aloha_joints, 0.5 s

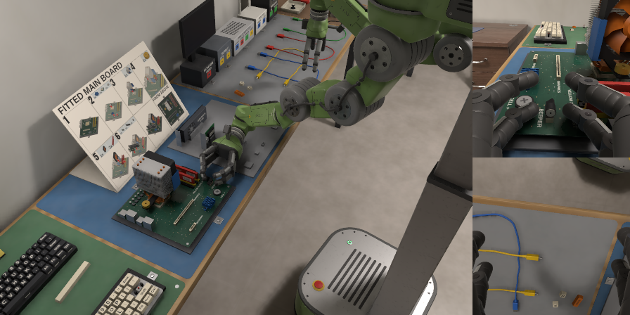R joints 6 -19 78 57 112 157 -3, 478 -237 160, 0 0 -100, -34 94 0, 126, tips 18 -74 147, 18 74 147, -18 74 147, -18 -74 147. L joints -12 21 28 7 63 132 -9, 460 350 43, -22 96 -15, 97 22 1, 25, tips 18 21 147, 18 -20 147, -18 -20 147, -18 20 147. Torso joints 744. Base. Camera -148 957 930, 46 -56 -69, -78 -63 -2
[-0.204, 0.364, 0.485, 0.128, 1.102, 2.309, -0.163, 0.20, 0.018, 0.021, 0.147, 0.018, -0.020, 0.147, -0.018, -0.020, 0.147, -0.018, 0.020, 0.147, 0.097, -0.333, 1.369, 0.988, 1.962, 2.732, -0.055, 1.00, 0.018, -0.074, 0.147, 0.018, 0.074, 0.147, -0.018, 0.074, 0.147, -0.018, -0.074, 0.147, 0.744, 0.000, 0.000, 0.000]

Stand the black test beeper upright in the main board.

[-0.204, 0.363, 0.486, 0.129, 1.104, 2.308, -0.164, 0.03, 0.018, 0.008, 0.147, 0.018, -0.011, 0.147, -0.018, -0.009, 0.147, -0.018, 0.011, 0.147, 0.097, -0.332, 1.369, 0.987, 1.962, 2.732, -0.055, 1.00, 0.018, -0.074, 0.147, 0.018, 0.074, 0.147, -0.018, 0.074, 0.147, -0.018, -0.074, 0.147, 0.744, 0.000, 0.000, 0.000]
